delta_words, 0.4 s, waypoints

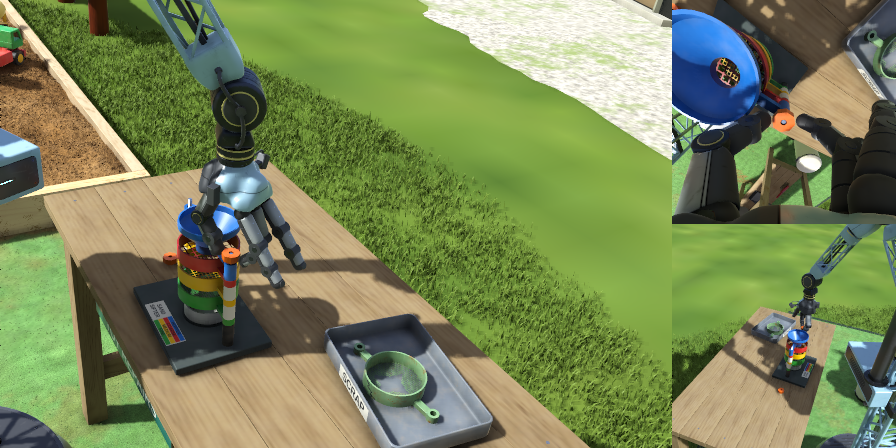R -103 664 965, 0 100 0, 89 0 -46, 33, tips 0 -30 175, 30 116 164, 0 27 177, -30 111 168. Base. Camera 1652, 6 52 85, 99 -12 0

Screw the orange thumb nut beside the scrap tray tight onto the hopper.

R left 1 down 1 near 1 ccw 35 open 3t500499500i500507494m500502501r500513490 B500500500
